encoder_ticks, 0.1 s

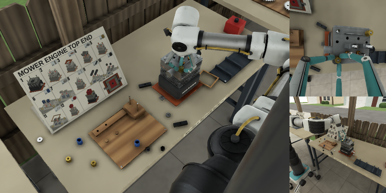R joints 76 97 -82 120 74 -84 150, 404 -610 200, 10 -23 -97, -58 -80 13, 21, tips 0 -17 197, 15 4 199, -13 13 199. Torso joints 394. Base. Camera 8 103 1024, 40 -48 -79, -77 -64 0
2915,3155,1116,3415,2885,1098,3752,21,0,-17,197,15,4,199,-13,13,199,394,0,0,2048

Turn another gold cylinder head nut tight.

2913,3158,1115,3429,2866,1096,3765,20,0,-16,197,15,4,199,-13,13,199,394,0,0,2048
